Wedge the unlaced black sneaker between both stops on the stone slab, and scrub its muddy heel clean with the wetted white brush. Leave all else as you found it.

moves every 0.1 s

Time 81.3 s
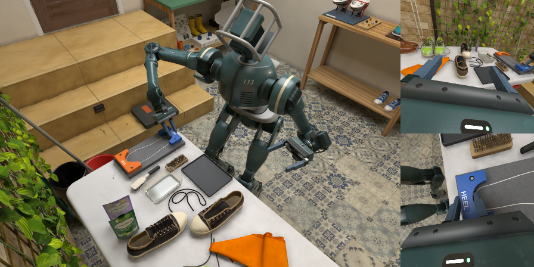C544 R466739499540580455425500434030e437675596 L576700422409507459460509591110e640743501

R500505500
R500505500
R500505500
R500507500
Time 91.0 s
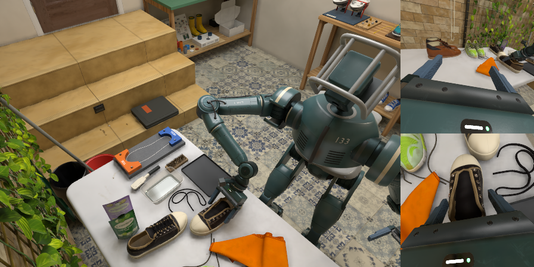C544 R518740388449578463442500582092e509670468 L636700330405507470471509595110e709743401

R500500500500500500460
R500500500500500500460
R500500500500500500460
R500500500500500500468
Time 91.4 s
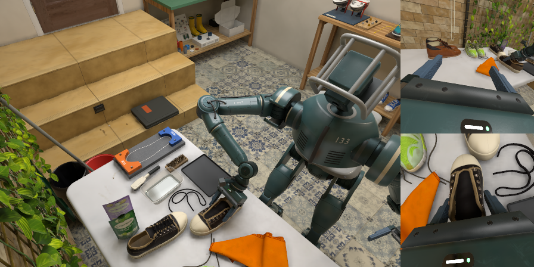C544 R518740388449578463442500581073e509670468 L636700330405507470471509595110e709743401

hold
hold
R500499500
R500494500
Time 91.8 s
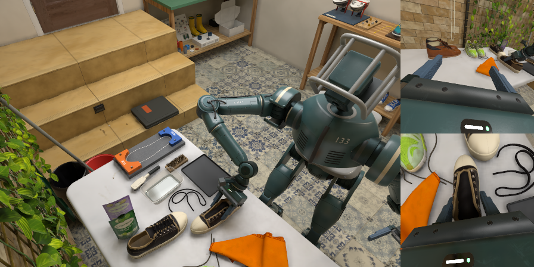C544 R518739388449578464442500582055e509670468 L636700330405507470471509595110e708743401

R500486500
R500473500
R499463502e502480509
R493457508e502477520
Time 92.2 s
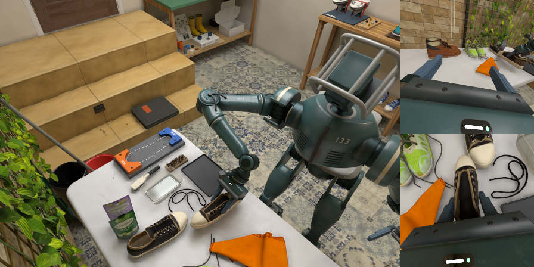C544 R517727389449578464442500581052e509665471 L636700330405507470471509595110e708743401

R486457516500499501500e502481532
R476470527e501493547
R468485534500499500500e503504554
R464495538500499500500e506513557
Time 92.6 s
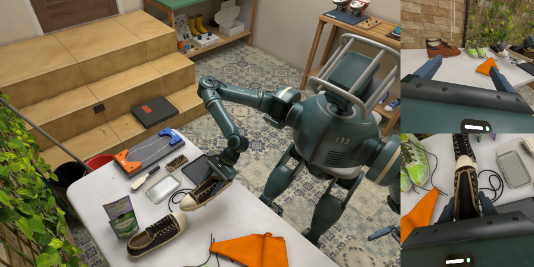C544 R506716401450578463440500580052e510661490 L636700330405507470471510595110e709743401

R463498539500499500500e510517556
R463499540500499501500e515516553
R464499540500499501500e518516548
R464499540
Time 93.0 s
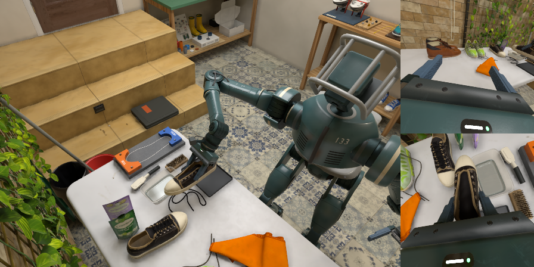C544 R490716419450578461439500579052e517669513 L636700330405507470471509595110e709743401

R464499539500499500500
R463500539
R463499540500499501500
R464499540500499501500
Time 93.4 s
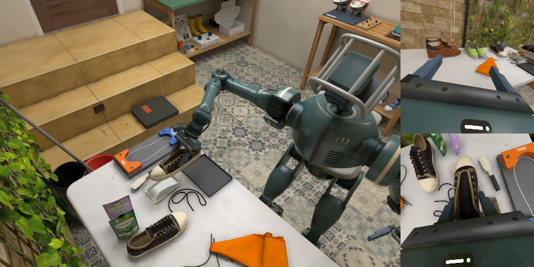C544 R473716437451578460437501578052e526677528 L636700330405507470471509595110e709743401

R464499540501499500500
R464499539501499500500
R464499539500499501500
R463499540500499501500
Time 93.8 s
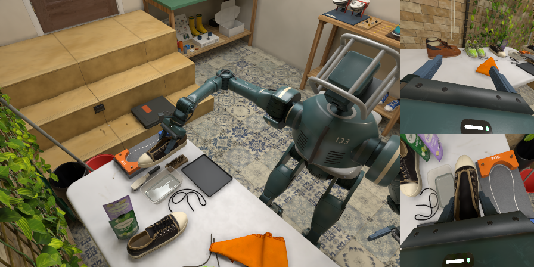C544 R459716452452578460436500577052e531680534 L636700330405507470471509595110e709743401

R464499539500498501500
R464499539
R466501538500499500500
R474511529
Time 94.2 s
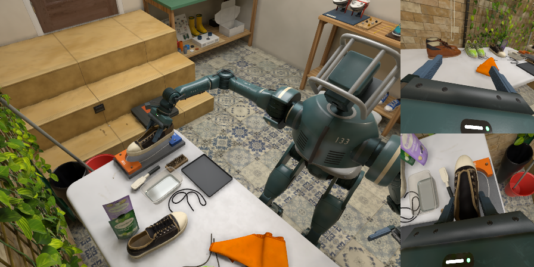C544 R442717471453578458434501575052e532680535 L636700330405507470471509595110e709743401

R483520518
R492521508501500501500
R498516502e500503499
R500508500e500503498
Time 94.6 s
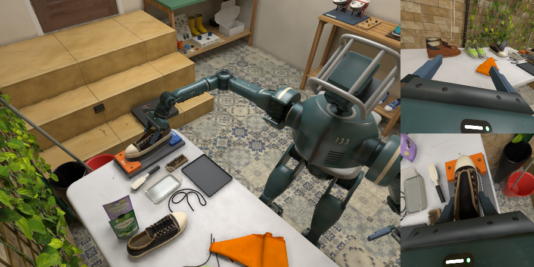C544 R439725475453578459434500575052e531680534 L636700330405508470471509595110e709744401

Re500502499
hold
hold
hold
R500501500
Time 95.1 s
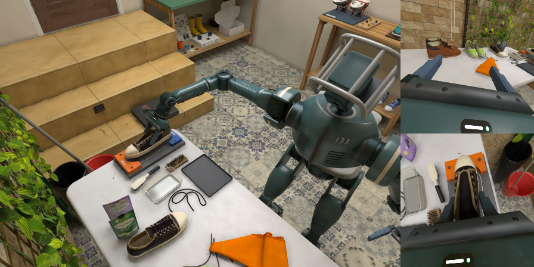C544 R439726475453578459434500575052e531681534 L636700330405507470471509595110e709743401

R500503501
R499504501
R499504501499499501500
R500505500
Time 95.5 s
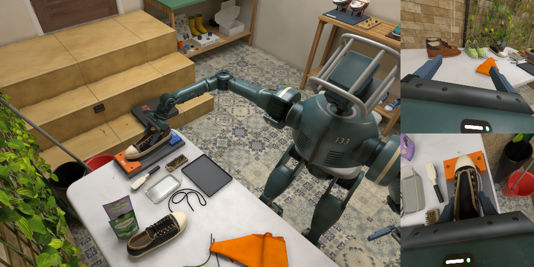C544 R438728475452577458434500575052e531681533 L636700330405507470471509595110e709743401

R501505501500500500500
R500504500
R500504500
R500505500
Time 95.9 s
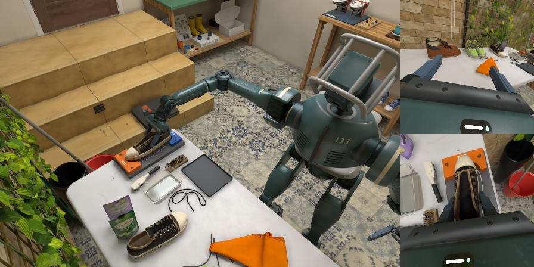C544 R438730475453577458434500575052e531680533 L636700330405507470471509595110e709743401

R500504500
R500504500
R501504500
R501505500
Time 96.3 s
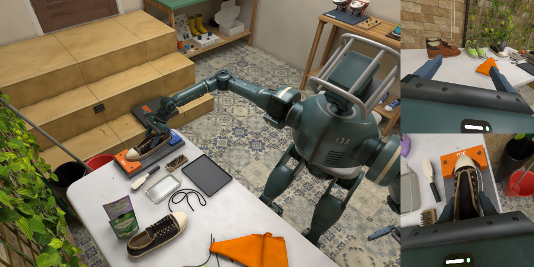C544 R438732475453577458434500575052e530680533 L636700330405507470471509595110e709743401

R500505500
R500504501
R500505501
hold
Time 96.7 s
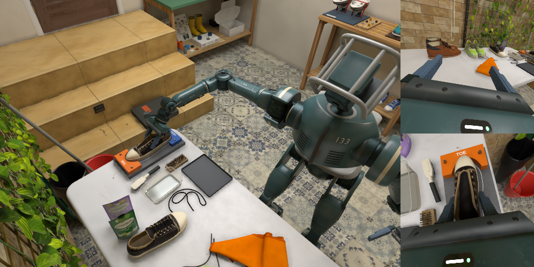C544 R438733475452577457434501575052e530680533 L636700330405507470471509595110e709743401

hold
R500500501
hold
R500500500500500500500
hold
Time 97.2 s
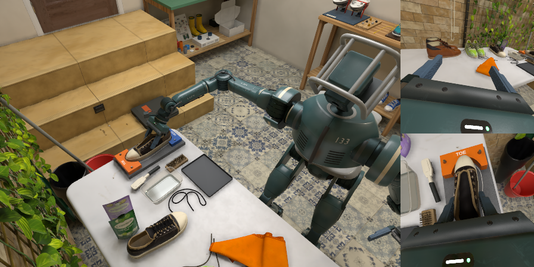C544 R438733475452577458434500575052e530680533 L636700330405507470471509595110e709743401

hold
hold
R500501500501500500532
hold
hold
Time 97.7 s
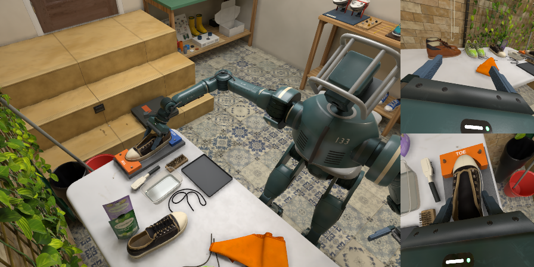C544 R438734475453577458434500575069e530680533 L636700330405507470471509595110e709743401

hold
hold
hold
R500497500
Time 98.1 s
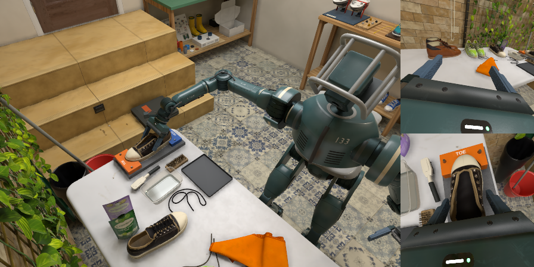C544 R438734475453577458434500575084e530680533 L636700330405507470471509595110e709743401

R500491501
R500482500
R500472500
R500465494500500500460
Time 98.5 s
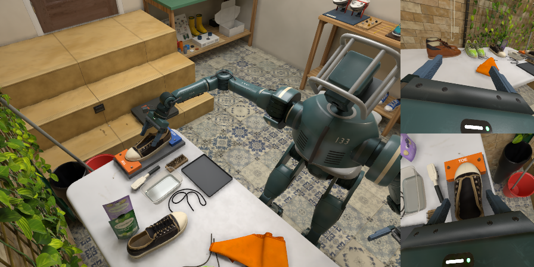C544 R438724475452577458434500575084e531680534 L636700330405507470471509595110e709743401

R499462483500499499500
R497470469501497499500
R495486457502496499500
R495499451502495498500
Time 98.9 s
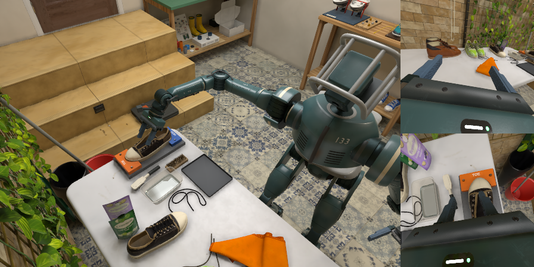C544 R437714460456579457430500572048e525676527 L636700330405507470471509595110e709743401

R495504448502495498500
R495505448502495498500e480483463
R495506449502495498500e481485460
R495507455501496499500
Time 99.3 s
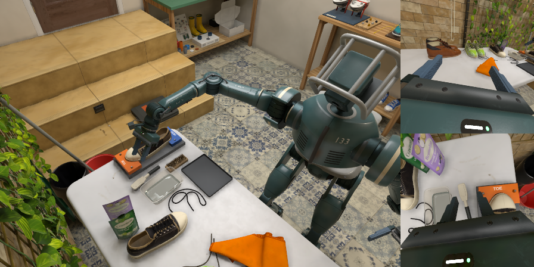C544 R434717437462582457425500566044e515669510 L636700330405507470470509595110e709743401

R497514465501497499500
R498515479501498500500
R499514491
R500511499
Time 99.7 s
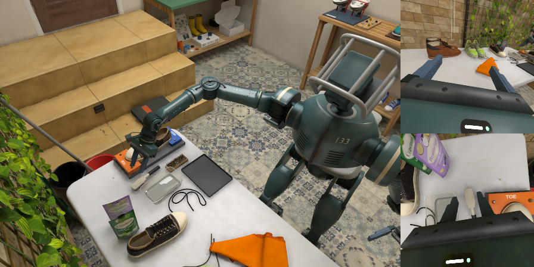C544 R434722429463582457423499564044e511669501 L636700330405507470471509595110e709743401

hold
hold
hold
R499504498
R497510496500499500500
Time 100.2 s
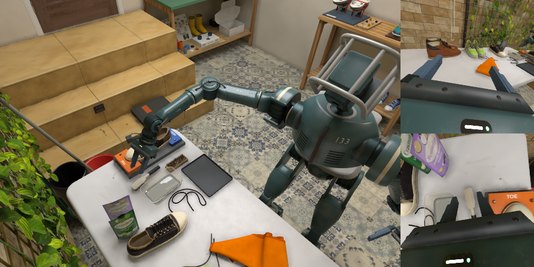C544 R433724429463582457423499564044e511670501 L636700330405507470471509595110e709743401

R495517493
R493521492499499500500
R493523491499498500500
R494523492
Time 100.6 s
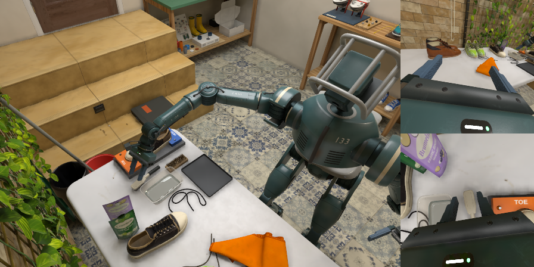C544 R431733426464582455422500563044e510674495 L636700330405507470471509595110e709743401

R496520495
R497516497500500500500
R499515499
R500515499
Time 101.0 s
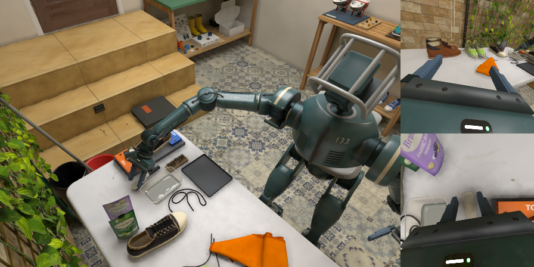C544 R430741424465582455422500562044e509677491 L636700330405507470471509595110e709743401

R500513500
R500510500500500500460
R500506501500500500460
R500502500500500500462
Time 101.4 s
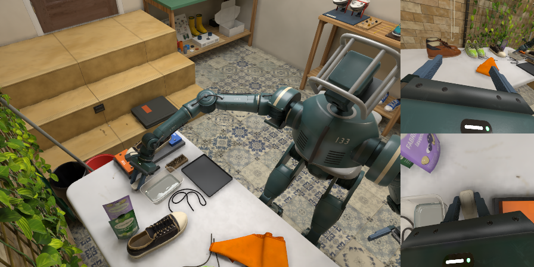C544 R430746424465582455422500562033e509680490 L636700330405507470471509595110e709743401

hold
R500499500
R500495500
R500488500
